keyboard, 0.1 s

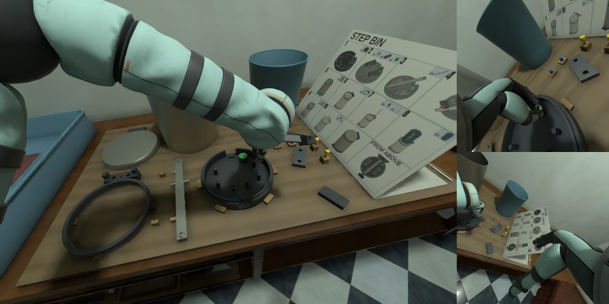R 265 38 98, 0 100 0, 25 0 97, 81, tips 13 -10 103, 18 89 104, 3 90 105. L 53 328 337, 0 100 1, 5 1 -100, 10, tips 13 -29 104, 17 -52 105, 4 -51 105. Base. Camera 1204, -6 67 74, 100 9 0

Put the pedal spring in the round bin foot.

L> a11 f1 s22 e1 x10
